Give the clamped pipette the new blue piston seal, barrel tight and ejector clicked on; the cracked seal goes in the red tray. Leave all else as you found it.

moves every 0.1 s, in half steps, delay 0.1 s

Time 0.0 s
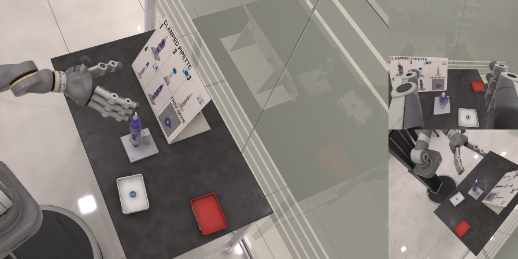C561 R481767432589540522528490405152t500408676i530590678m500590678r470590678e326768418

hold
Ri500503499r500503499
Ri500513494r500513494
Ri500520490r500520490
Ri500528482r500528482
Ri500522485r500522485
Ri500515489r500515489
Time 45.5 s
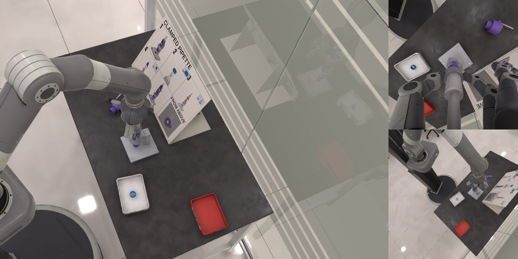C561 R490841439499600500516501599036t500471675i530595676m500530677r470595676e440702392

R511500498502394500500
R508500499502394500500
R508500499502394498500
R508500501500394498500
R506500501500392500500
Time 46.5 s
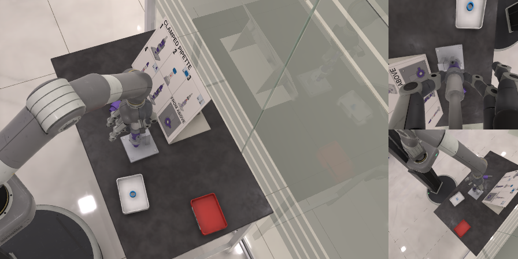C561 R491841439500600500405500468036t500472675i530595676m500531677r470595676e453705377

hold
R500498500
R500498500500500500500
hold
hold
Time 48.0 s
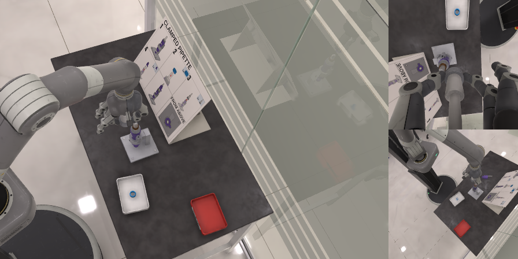C561 R480825437500600500401500485036t500472675i530595676m500531677r470595676e439694372

R449592488500532502500
R461602490500522500500e522530550
R469606491500516500500e529540559
R475606494500512500500
R483602495500508500500
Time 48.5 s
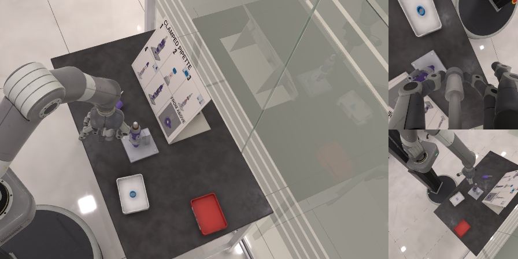C561 R466850434500600499401500514036t500472675i530595676m500531677r470595676e442700384

R486590496502504500500
R488564498502502498500
R492538499500502498500
R496516499
R502504498
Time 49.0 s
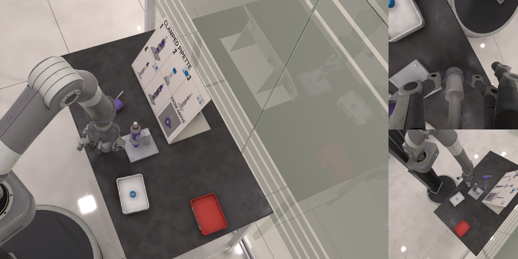C561 R462872433500600499402500520036t500472675i530595676m500531677r470595676e448712397

hold
hold
R498510502
R500520500
R500528500
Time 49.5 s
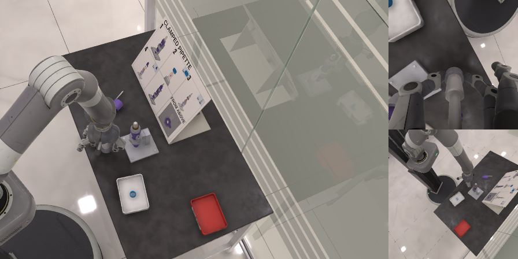C561 R462873433500600499402500520036t500472675i530595676m500531677r470595676e449713398

R500530500
R500522500
R500512500t500519494m500471490
Rt500507498m500490498
Rt500499500m500501500
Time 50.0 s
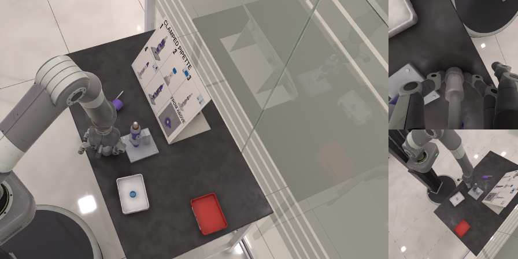C561 R463879433500600499402500520036t500472675i530595676m500531677r470595676e450717402

Rt500498500m500502500
Rt500497500m500503500
Rt500496500m500504500
Rt500487500i500514493m500509500r500514492
Rt500485501i500520489m500511501r500522487
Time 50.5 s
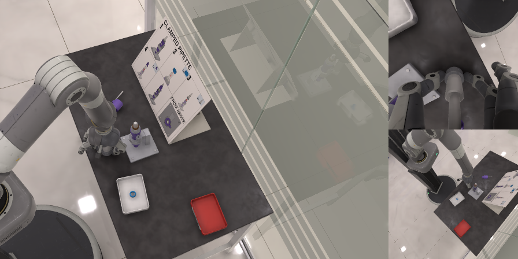C561 R463879433500600500402500520042t500469675i530595676m500534677r470595676e450717402

Rt500484501i500522486m500511501r500523486
Rt500488500i500515489m500509501r500516489
Rt500492500i500511491r500509492
R498492500t500502500i500507494m500498500r500506495
R498474500t500514499i500501500m500484498r500501499
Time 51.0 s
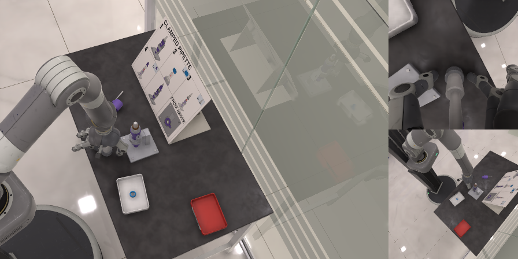C561 R463879433500600500402500520068t500452675i530620661m500543677r470621661e450717401

R500448500t500524496i500494505m500468493r500493505
R500426500t500528493m500462488
R500414498t500495501i500502498m500511502r500505496
R502412498500502500500t500495503m500510506
R508420499505508497500t500496503i500508494m500514506r500509493
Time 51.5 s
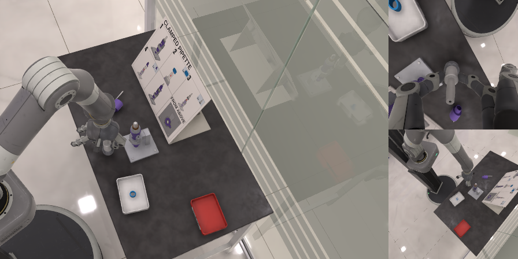C561 R462864433500600500402500520027t500470673i530614666m500520673r470613667e446706392

R516430499509516491500i500505496m500503502r500505496
R531430499519528483500i500505496m500501500r500504496
R545426497530542476500m500499499r500503497
R549430496536546477500t500501500r500503497
R549438498536544479500r500504496
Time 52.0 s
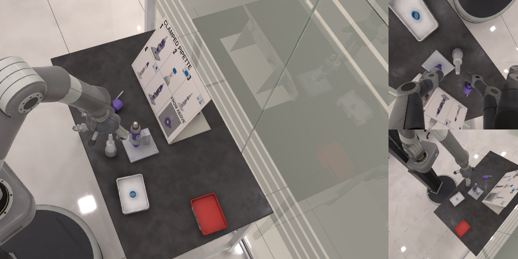C561 R470842432515598513409508541043t500466676i530624658m500532678r470622660e430691379

R547444499535540481500
R541448498537534484500
R531460497528526486500r500503497
R523476497517516493500
R512488500509508495500
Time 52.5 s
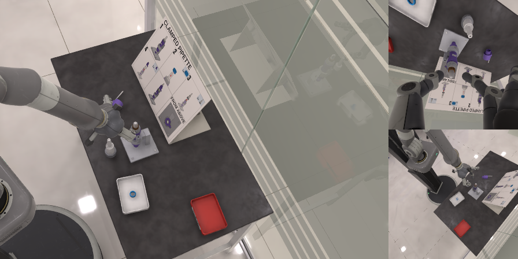C561 R482827432538586534431501572042t500466676i530625657m500531678r470621660e414684376

hold
Rr500503497
hold
R502502500
R505512505r500503497
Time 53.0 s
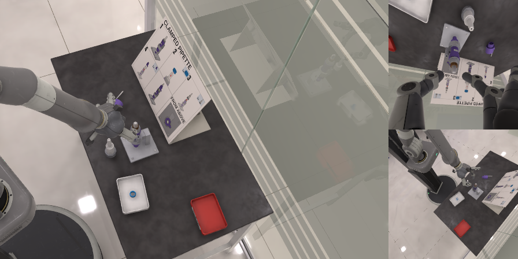C561 R483826432541584536434500575042t500466676i530625657m500531678r470620661e413684376

R510524512
R521544522500498502500r500503497
R528560527r500506494
R525554522500500500500
R516534515t500503500m500498500r500507494
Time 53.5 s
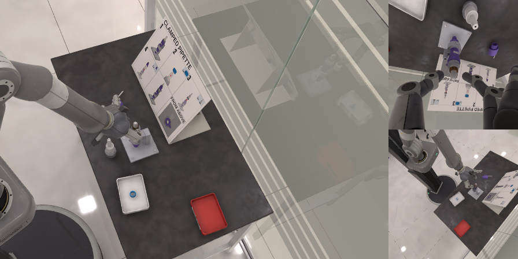C561 R488835436540584536433499574042t500466676i530625657m500531678r470618663e421689386

R507516507t500505500m500496500
Rt500505500
Rt500505500m500496500
Rt500505500m500496500
Rt500505500m500496500
